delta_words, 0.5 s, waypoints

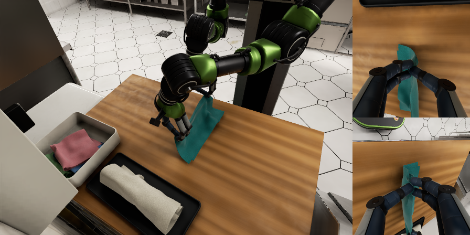R 81 521 614, 36 85 -39, 80 -50 -34, 0, tips 0 -5 141, 12 7 143, -12 7 144. L -30 520 418, 16 98 -15, -78 22 59, 0, tips 0 5 141, 12 -5 144, -12 -6 144. Base. Camera 600, -5 72 69, 100 7 0

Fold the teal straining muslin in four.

R left 30 down 32 away 20 tipaway 8 tipleft 8t500515491i500487494m500487494 L left 30 down 32 away 20 tipaway 1 tipleft 1t500483490i500513494m500515493 B500500500
